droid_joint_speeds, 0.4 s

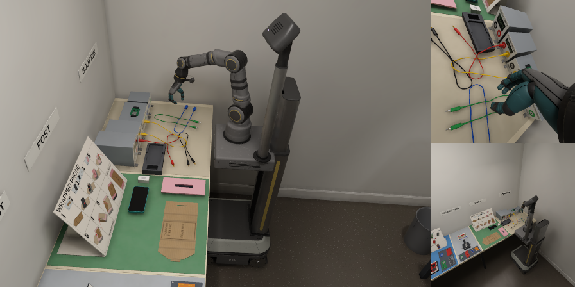R joints 33 6 1 111 18 56 -67, 383 -160 191, -31 -13 -94, 85 41 -34, 29, tips 13 19 104, 20 60 105, 5 60 105. Torso joints 589. Base. Camera 264 1514 1314, -5 -76 -65, -100 0 8

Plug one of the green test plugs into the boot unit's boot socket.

[0.15, 0.02, -0.01, 0.09, 0.10, 0.29, -1.37, 0.64, 0.000, 0.000, 0.000, 0.000, 0.000, 0.000, 0.000, 0.000, 0.000, 0.000, 0.000, 0.000, 0.000]
